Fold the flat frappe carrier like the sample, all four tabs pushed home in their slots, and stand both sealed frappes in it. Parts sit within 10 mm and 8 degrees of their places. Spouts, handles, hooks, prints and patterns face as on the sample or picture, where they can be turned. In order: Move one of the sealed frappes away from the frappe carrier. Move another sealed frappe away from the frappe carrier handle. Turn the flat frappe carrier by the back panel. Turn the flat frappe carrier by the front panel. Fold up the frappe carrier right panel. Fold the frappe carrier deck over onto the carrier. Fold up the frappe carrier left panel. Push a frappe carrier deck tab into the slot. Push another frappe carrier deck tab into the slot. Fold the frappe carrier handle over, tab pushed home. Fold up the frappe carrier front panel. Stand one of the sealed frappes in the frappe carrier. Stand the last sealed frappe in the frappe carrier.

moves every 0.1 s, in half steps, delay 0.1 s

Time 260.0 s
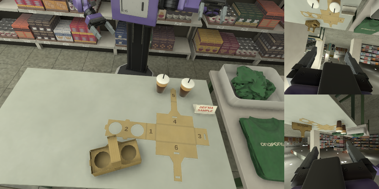C555 R462631442566545439561517578094e372593539 L589591426485550415599501483094e632620524

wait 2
R501496496496500502500
R502490489491498503500
R505482482482498505500e504496491
R508474477476496508500e506492487
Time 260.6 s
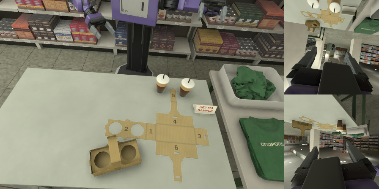C555 R462630441565543438560521577094e372593538 L589591426485550415599501483094e632620524

R513464473467494509500e508488484
R522454471461490512500e509488480
R531448472455486513500
R541442479451480513500
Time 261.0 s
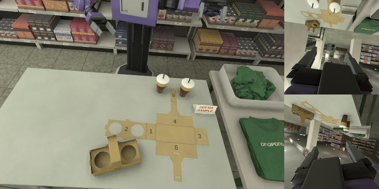C555 R465623436566533433554541573094e373591535 L589591426485550415599501483094e632620524

R554438491445472514500
R567438504444464515500e520484467
R579444519443458517500e522482464
R589456540444450522500e525482464
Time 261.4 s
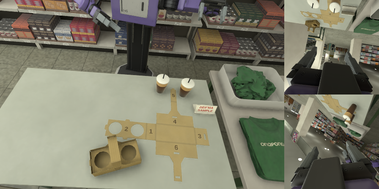C555 R476611435576517437535570562094e376589529 L589591426485550415599501483094e632620524

R593474555444444525500e524486461
R591496569447438532500e528488459
R583520577453434538500e529490457
R571544581457434546500e532492456
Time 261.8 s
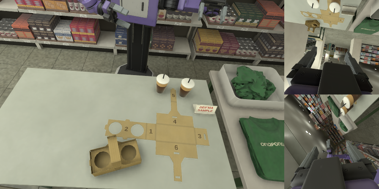C555 R493607445592515464501592540094e381585522 L589591426485550415599501483094e632620524

R554564577460436553500e532492456
R534580564461440558500e535494456
R514592548460446563500e535494459
R497596527461452565500e537496460
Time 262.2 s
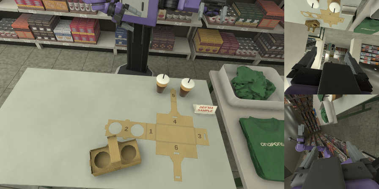C555 R503620459591542495458591506094e387584514 L589591426485550415599501483094e632620524

R481592507461462568500e537496462
R470584484461470568500e536498464
R463570465459478564500e534498467
R461554450460484560500e535498470
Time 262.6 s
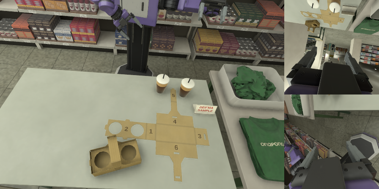C555 R499637460565576500427562472094e394583507 L589591426485550415599501483094e632620524

R463538441460490553500e532500474
R465524438462496546500e527502477
R469510438463498540500e525502481
R475500444466500533500e523500484
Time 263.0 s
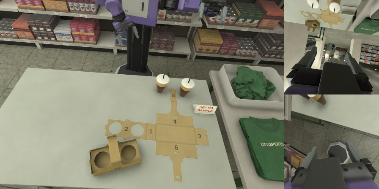C555 R492644449537591482414526456094e400584501 L589591426485550415599501483094e632620524

R480494451470502526500e518500488
R485492461478502519500e514500490
R490494472484502513500e510500492
R494496484490500508500e505500496
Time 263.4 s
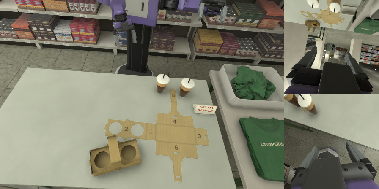C555 R489643440521591466411503454094e403584499 L589591426485550415599501483094e632620524

hold
hold
hold
L500498500
L502496494495500497500
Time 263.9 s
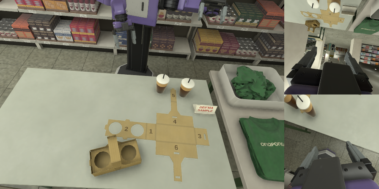C555 R488643438519591463411500454094e404584498 L589591426485550415599501483094e632620524

L504492486490500493500
L506486477482498488500
L505476467476498482500
L502468461469500474500
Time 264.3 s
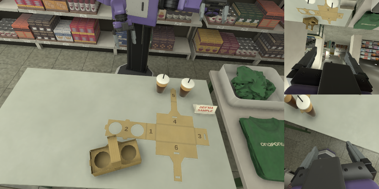C555 R488643438519591463411500454094e404584498 L590590423488544411599495484094e632620524

L500460454461502469500
L493452449454504462500
L481446446449506454500
L461440443444510443500
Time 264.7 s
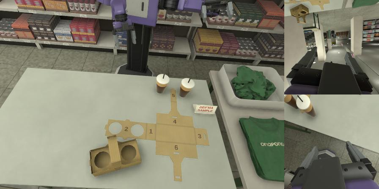C555 R488643438519591463411500454094e404584498 L590582414494522403594469487094e632620523

L435440442441516434500
L405446444439522423500
L374462451437528414500
L345486465437534407500
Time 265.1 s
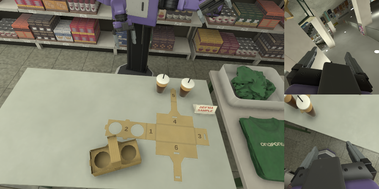C555 R488643438519591463411500454094e404584498 L577571403485489402570428497094e631617516

L319514486437542404500
L306538512439552404500
L307558536443560409500
L322572556453564415500
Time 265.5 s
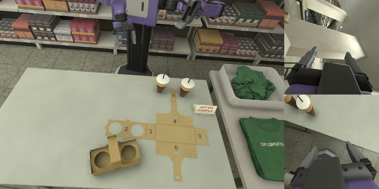C555 R488643438519591463411500454094e404584498 L543574401446473420518404520094e629613505

L346590568463564419500e480472455
L375606570473562419500e479472459
L407632563485556415500e478474461
L442644550490546411500e477470466
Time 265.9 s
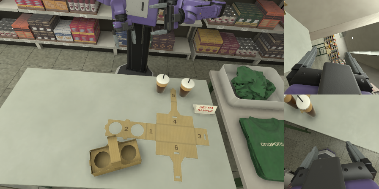C555 R488643438519591463411500454094e404584498 L516591413411497455481412543094e625608496

L478650533494536409500e478472468
L509648516494526409500e477472470
L536638500495516410500e477472473
L557620487495508415500e478474475
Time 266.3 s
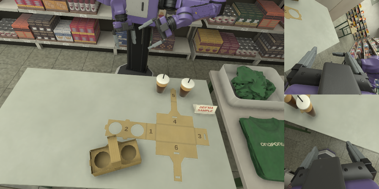C555 R488643438519591463411500454094e404584498 L512619419416548474446436555094e621603490

L572600479493502421500e478476478
L577578472493498428500e482482481
L576556469492494437500
L571538470491492446500
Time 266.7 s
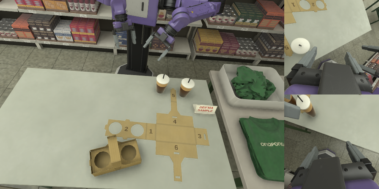C555 R488643438519591463411500454094e404584498 L525638414449581472423472558094e617599486

L561524474491492456500
L548514479493494467500e490492491
L533508486496496478500
L516504494496498488500
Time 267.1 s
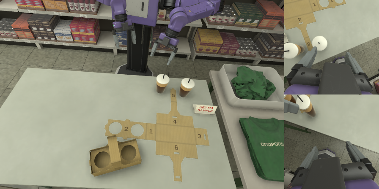C555 R488643438520591463411500454094e404584498 L536642410474590466416496555094e614596484

hold
hold
hold
L500500500
E499500
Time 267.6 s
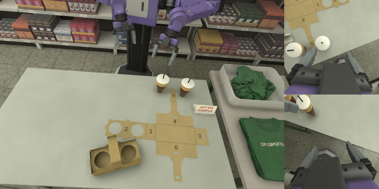C555 R488643438520591463411500454094e404584498 L538643409477591464416500554094e614596483

E485502
E457506
E422511
E393515
E376517
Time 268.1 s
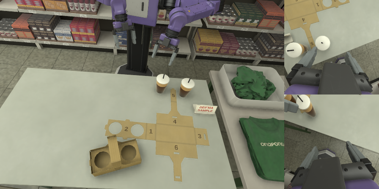C555 R488643438519591463411500454094e404584498 L538643409477590464416500554094e614596483

E376517
E392514
E424510
hold
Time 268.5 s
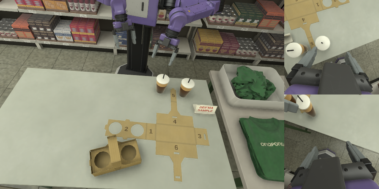C555 R488643438520591463411500454094e404584498 L538643409477591464416500554094e614596483

hold
hold
hold
hold
